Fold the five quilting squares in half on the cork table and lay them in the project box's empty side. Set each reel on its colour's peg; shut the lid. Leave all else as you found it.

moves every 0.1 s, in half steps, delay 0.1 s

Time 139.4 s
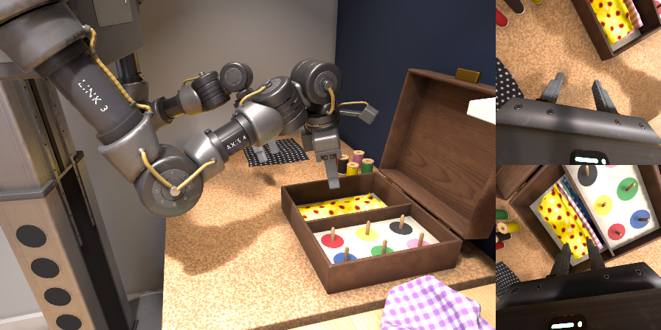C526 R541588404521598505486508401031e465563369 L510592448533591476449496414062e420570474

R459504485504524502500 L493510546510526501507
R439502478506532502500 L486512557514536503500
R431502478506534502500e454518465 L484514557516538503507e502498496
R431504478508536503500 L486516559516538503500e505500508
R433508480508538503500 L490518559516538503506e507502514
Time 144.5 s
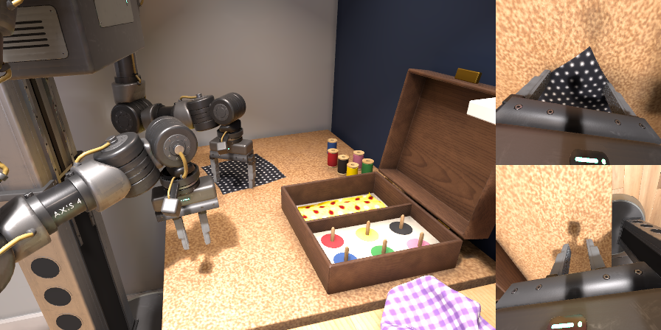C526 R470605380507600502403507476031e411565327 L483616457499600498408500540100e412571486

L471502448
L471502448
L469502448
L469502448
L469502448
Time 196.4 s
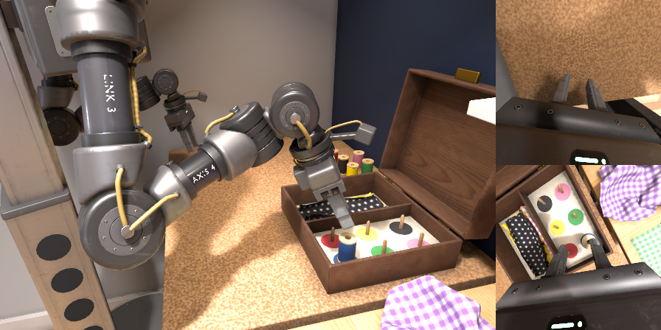C526 R539587377541591497495499400043e459563339 L451601491524597497486500401031e370567462

R498498614502480501500
R500498618501478503500
R504498616501478503500
R507498618501478503500
R510500618502480501500
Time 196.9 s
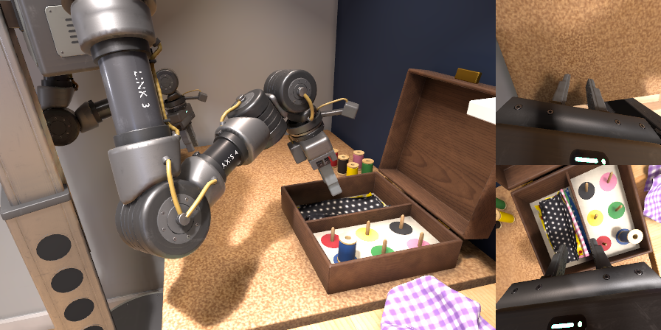C526 R539587400539592503510499401043e471564345 L451601491524597497486500401031e370567462

R513500617502480501500
R513500617502478501500
R515498617501478503500
R518500616502480501500
R522502614502480501500
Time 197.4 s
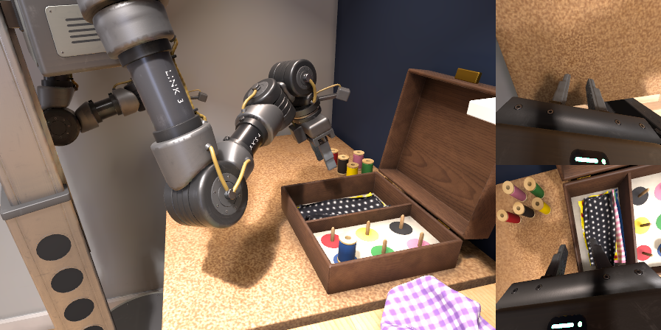C526 R542587428537592510527499404043e482566364 L451601491524597497486500401031e370567462

R524508611502480501500
R530510609500480500500
R531512608500480500500
R535514608500480500500
R538520605502480501500
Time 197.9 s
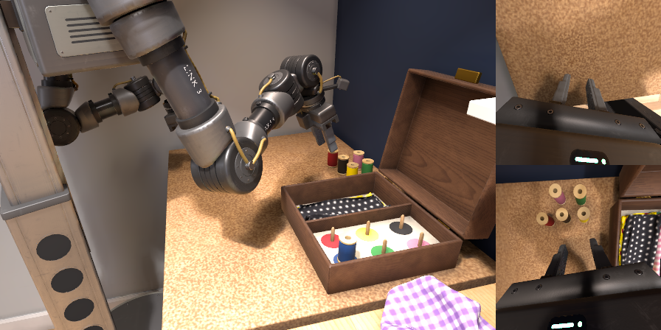C526 R548589455534593515542499409043e488565387 L451601491524597497486500401031e370567462

R539526599500482500500
R536536580500484500500
R530540559501488498500
R520538535503492499500
R513526521503494499500
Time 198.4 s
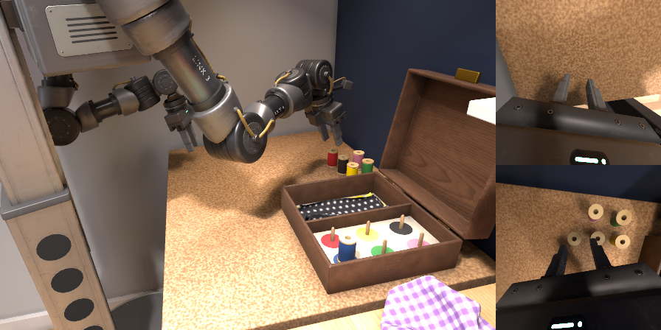C526 R557597478531593520555500417043e491559408 L451601491524597497486500401031e370567462

R507514507
hold
hold
hold
hold
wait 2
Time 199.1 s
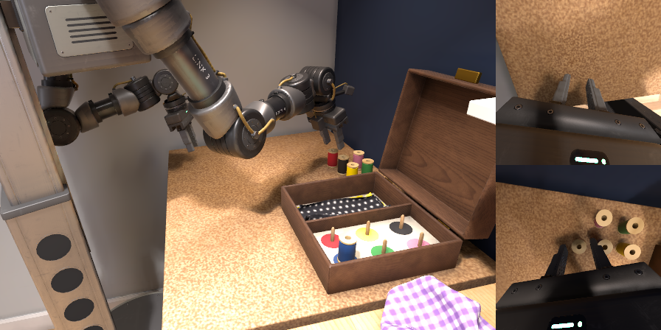C526 R559599479531593522557500418043e491559409 L451601491524597497486500401031e370567462

R499500497
hold
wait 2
R502502501
R502506501
R500512500
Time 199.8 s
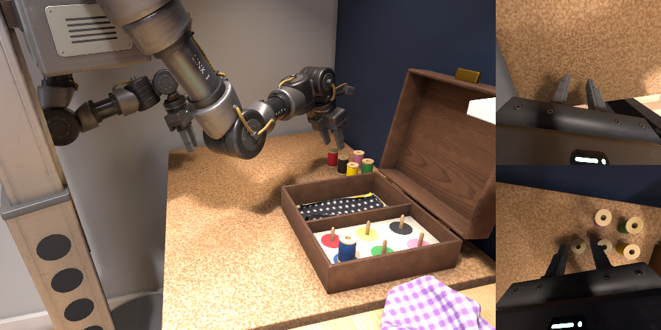C526 R559600479531593522557500418043e491559409 L451601491524597497486500401031e370567462

R498518499
R498526499
R500530500
R500528500
R500524500
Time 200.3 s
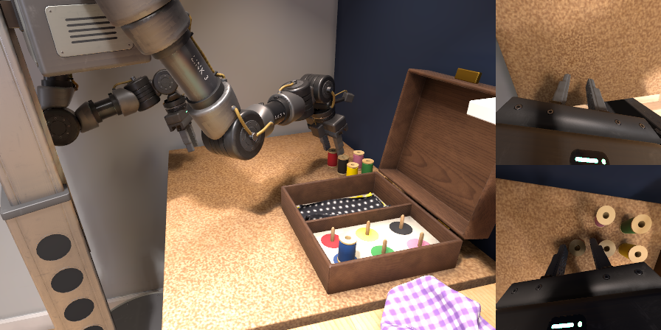C526 R559606479531593521557500418043e490560409 L451601491524597497486500401031e370567462

R500516500
R500510500
R500504500
hold
hold
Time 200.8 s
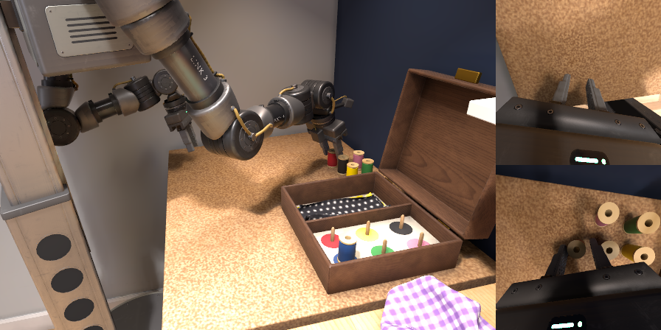C526 R559608479531593522557500418043e490560409 L451601491524597497486500401031e370567462

R500500500500500500460
R500500500500500500460
R500500500500500500460
R500500500500500500460
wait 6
R500492500
R498480499
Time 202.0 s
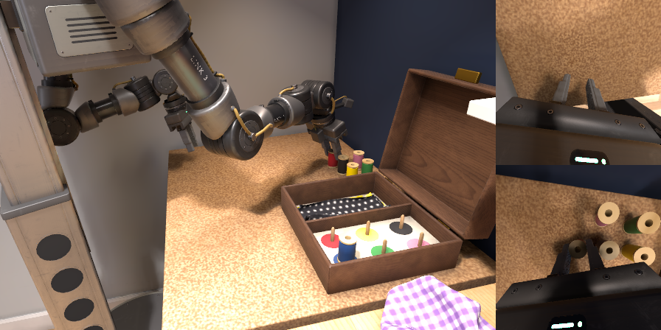C526 R559608479531593522557500418029e490560409 L451601491524597497486500401031e370567462

R496460499
R491442496
R478428485500504500500
R465424469500510500500
R454434450500516500500
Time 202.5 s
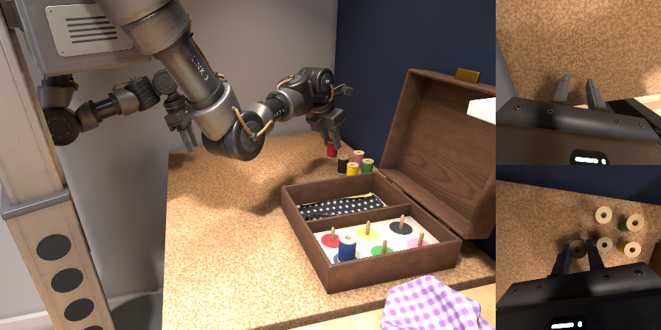C526 R556596477531593521556500417029e490561406 L451601491524597497486500401031e370567462

R450448435499518497500
R453466420500518500500
R458478412500516500500
R466486404500516500500
R471490401498514499500
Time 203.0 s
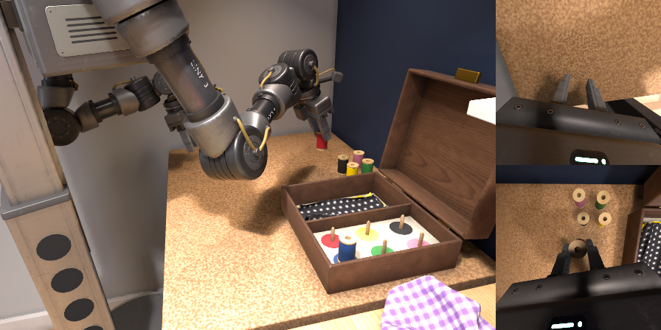C526 R545586460535592517544500410029e490565386 L451601491524597497486500401031e370567462

R475492398500514500500
R477494398500514500500
R480496397500516500500e485498405
R483498397498516499500
R485498398498516499500
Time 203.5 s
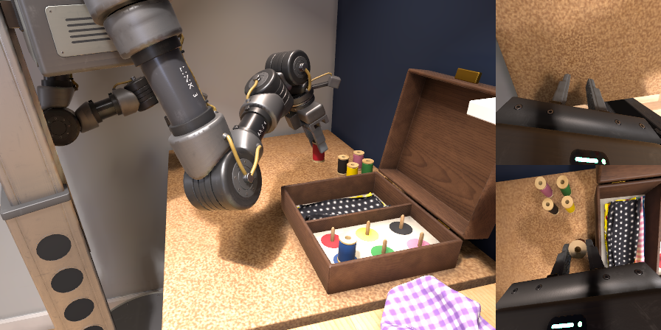C526 R539584436537592513533500405029e486565364 L451601491524597497486500401031e370567462

R486500399501518498500
R487500397501520498500
R489500398499520497500
R492500398498518499500
R495502397498518499500
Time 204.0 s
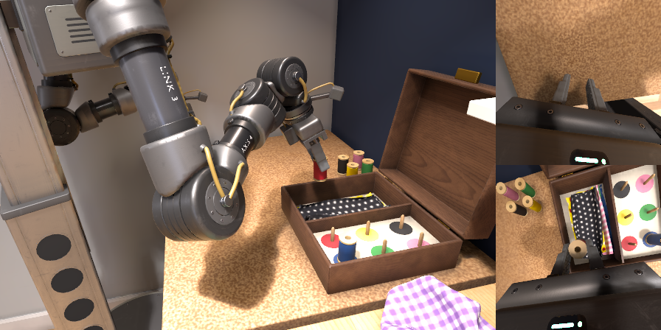C526 R536584411540591508518500402029e478562344 L451601491524597497486500401031e370567462

R497502397500518500500
R502502400498518499500
R504506411498514499500
R506510427498510499500
R504510447498506499500
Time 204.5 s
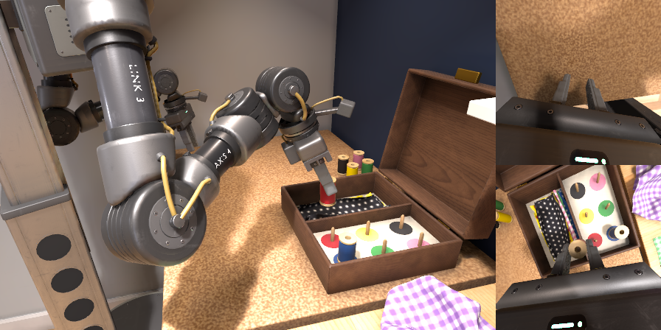C526 R536584388541591502505500400029e466560334 L451601491524597497486500401031e370567462

R504508466498504499500
hold
hold
hold
R500500500
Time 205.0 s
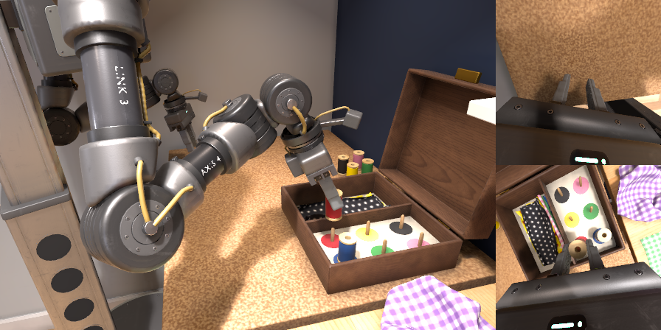C526 R537586382542591501503500400029e463560334 L451601491524597497486500401031e370567462

hold
R500500500
R500502500
R502508501
R502512501
R502516501
R500522500
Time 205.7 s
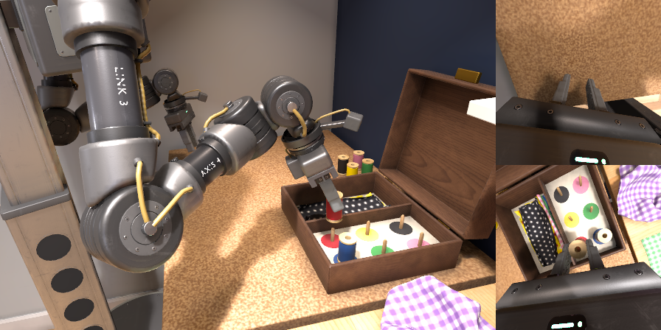C526 R537587382542591501503500400029e462560335 L451601491524597497486500401031e370567462

R501526498e484512520
R501528498e482512524
R500526500e481514528
R500526500e478514533
R500528500e476516539
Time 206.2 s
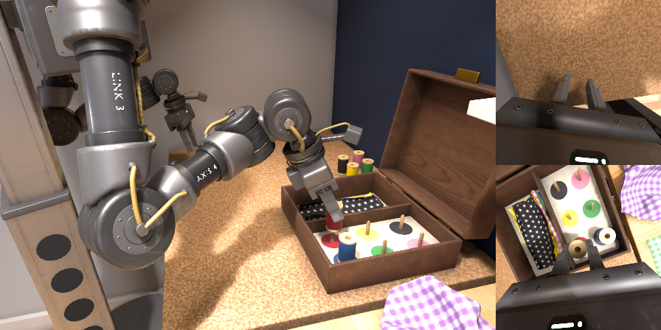C526 R537593382541591501503500400029e458563340 L451601491524597497486500401031e370567462

R500528500e474518545
R500526500e477516545
R500522500e479514541
R500516500e485510533
R500510500
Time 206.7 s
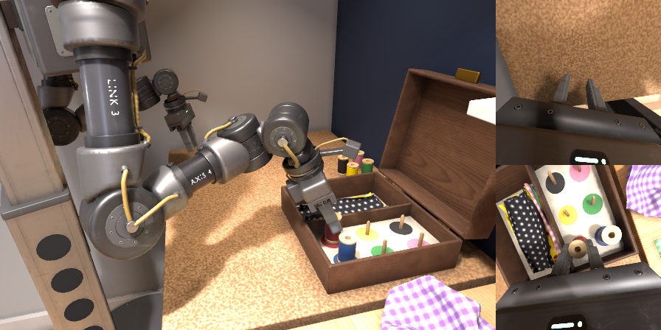C526 R537600382542591501503500400029e451567352 L451601491524597497486500401031e370567462

hold
hold
R500504500500500500510
R500504500500500500508
R500502500
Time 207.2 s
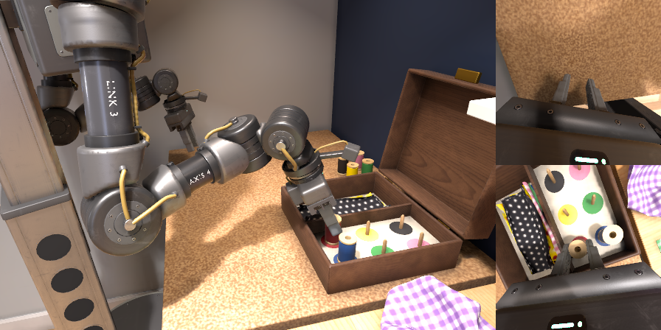C526 R537600382542591501503500400033e451568353 L451601491524597497486500401031e370567462

hold
hold
R498494499
R500488500
R501478498
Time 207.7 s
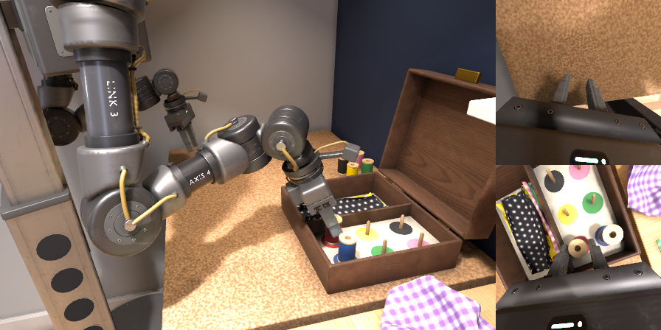C526 R537599382542591501503500400037e452567351 L451601491524597497486500401031e370567462

R500470500502500501503
R498464499
R499464502
R500472500
R500480500
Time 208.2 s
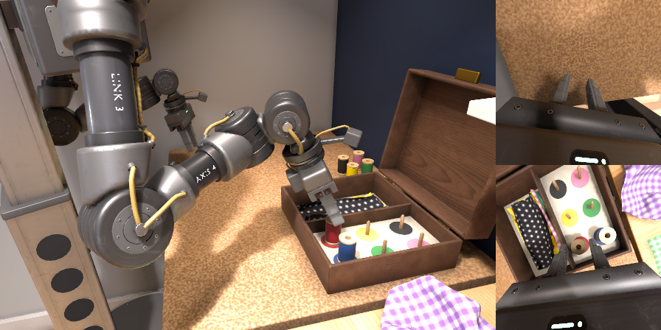C526 R537592382542591501503500400040e459563339 L451601491524597497486500401031e370567462

R499490502500500500500
hold
R500500500
hold
hold
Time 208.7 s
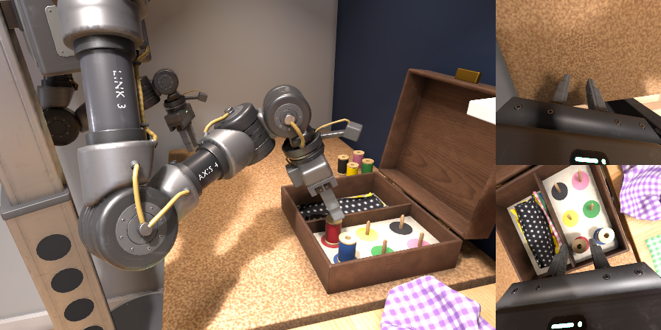C526 R537591382542591501503500400040e460562337 L451601491524597497486500401031e370567462

R503496509
R507492519500496500503
R513486538500492500500
R517484557499490502500
R526486580499486502500
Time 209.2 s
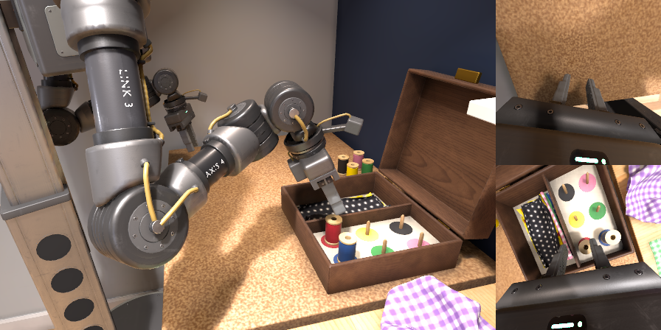C526 R539589387542591503506500400043e463562337 L451601491524597497486500401031e370567462

R530492595501484503500
R532496606502480501500
R531496608502480501500
R531498608499480502500
R534498607501480503500
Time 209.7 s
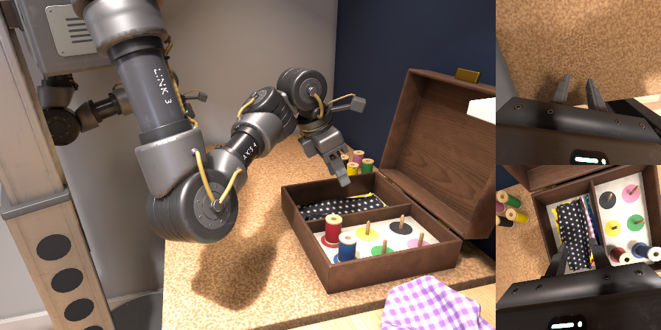C526 R547587413539592508522500402043e481565354 L451601491524597497486500401031e370567462

R534500607501480503500
R532500606502480501500
R532502606500480500500
R530506605500480500500
R532510606500480500500
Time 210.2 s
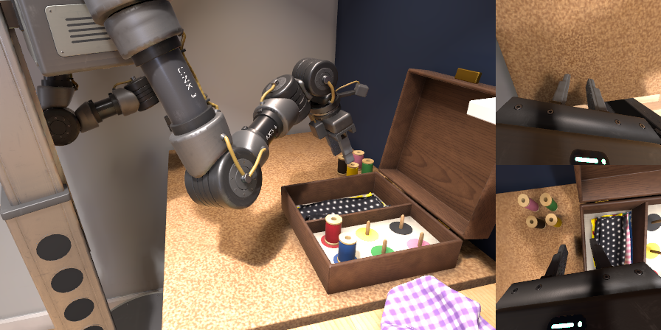C526 R554588436536592514536500407043e487566373 L451601491524597497486500401031e370567462

R532516606499480502500
R531520603501482503500
R529526599502486501500
R524536579
R518544556500498500500
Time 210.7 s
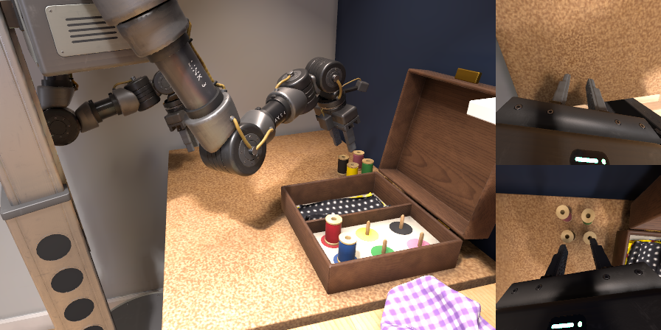C526 R562593461533593518549500413043e490563398 L451601491524597497486500401031e370567462

R510542531
R506532516
R501524506
R500522500
R498526499
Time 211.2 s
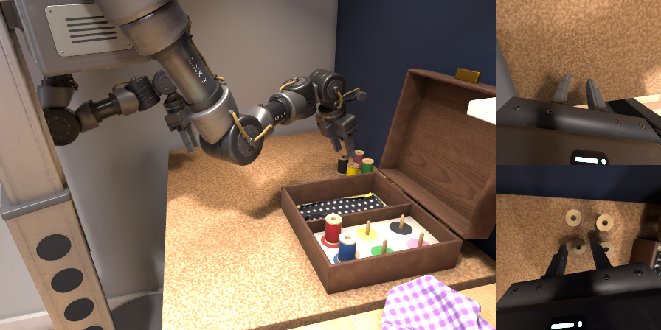C526 R564602467532593518549500413043e489561406 L451601491524597497486500401031e370567462

R500528500
R500528500
R501524498
R499516497
R500510500
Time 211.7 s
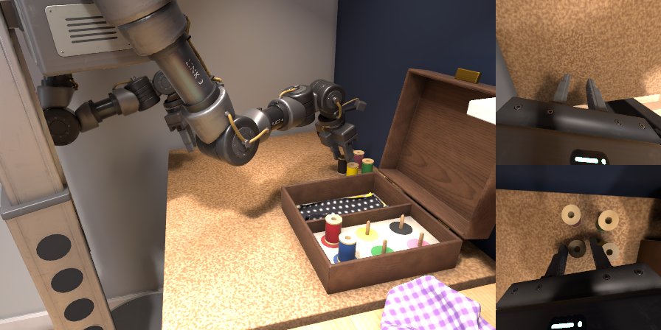C526 R564607467532593518549500413043e487561407 L451601491524597497486500401031e370567462

hold
hold
hold
R500500500500500500460
R498500499500500500460
R498500499500500500460
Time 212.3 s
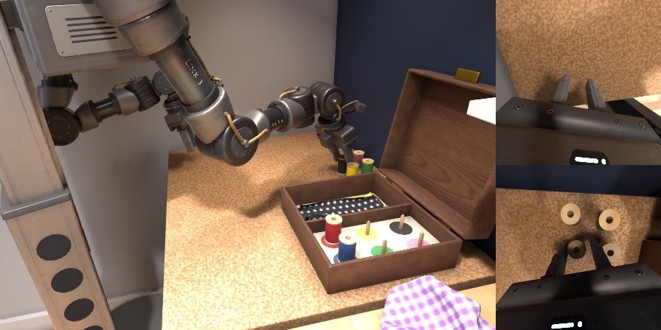C526 R564608467533593518549500413041e487561408 L451601491524597497486500401031e370567462

R500500500500500500467
hold
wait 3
R498492499
R498480499
R498462499
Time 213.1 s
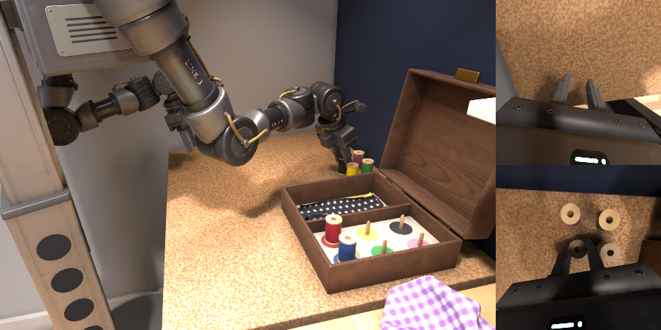C526 R564608467533593518549500413029e487561407 L451601491524597497486500401031e370567462

R499444497
R495430482500502500500
R491424467500504500500
R490432443500508500500
R494446423500510500500
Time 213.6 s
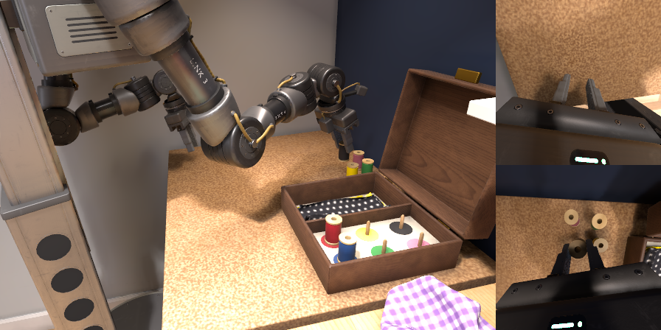C526 R563594464533593518548500412029e491561402 L451601491524597497486500401031e370567462

R501462409501514498500
R505474404501514498500
R508482402500516500500
R511488401500514500500e502506436
R517492403499514497500e499504441
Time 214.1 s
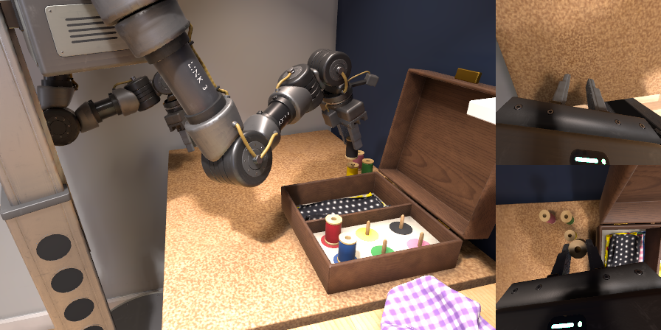C526 R563585441536592515537501407029e492564383 L451601491524597497486500401031e370567462

R518498401499514497500e490506447
R521498401498516499500e484504456
R520500403498516499500e484504463
R523500402499516497500e484504467
R523500402501516498500
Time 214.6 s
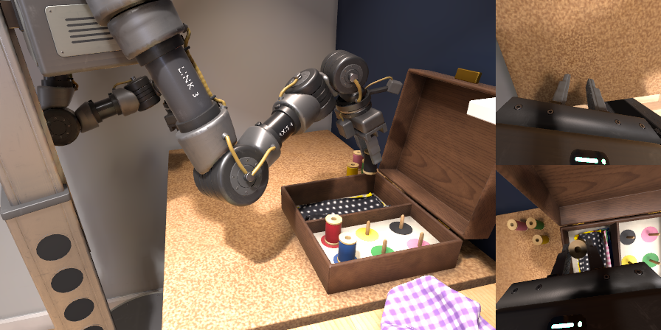C526 R567584417539592510526500403029e489565373 L451601491524597497486500401031e370567462

R522500404501516498500
R519500407498514499500
R517504417498512499500
R514508432498510499500
R511508452498508499500
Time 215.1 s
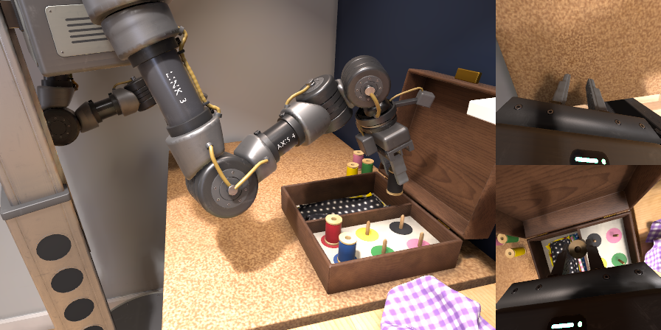C526 R572584397540591507516500401029e486566370 L451601491524597497486500401031e370567462

R506506470498506499500
R503502485
hold
hold
hold
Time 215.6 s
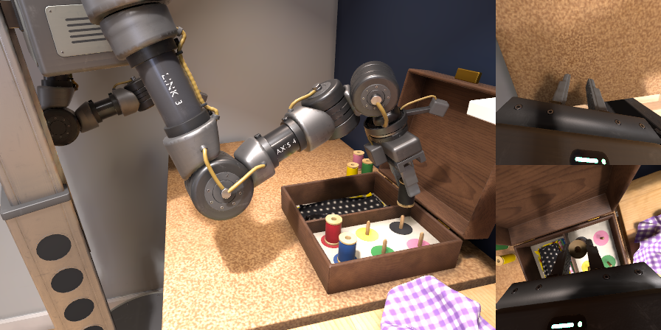C526 R573585390541591504512500401029e485566370 L451601491524597497486500401031e370567462

hold
hold
hold
R499500502
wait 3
R500502500
R500504500
R500510500
R500514500
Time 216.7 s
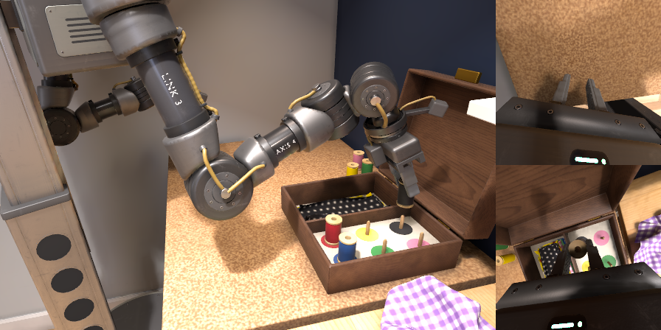C526 R573586390541591504512500401029e484567371 L451601491524597497486500401031e370567462

R500520500
R500522500
R500526500
R500528500
R501528498
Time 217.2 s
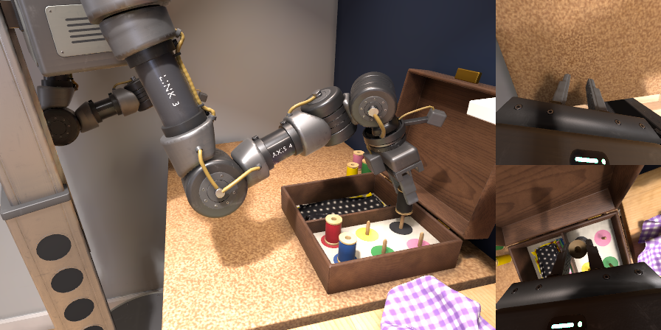C526 R573591390541591505512500401029e482568375 L451601491524597497486500401031e370567462

R500526500
R500528500
R501526503
R500522500
R499518502
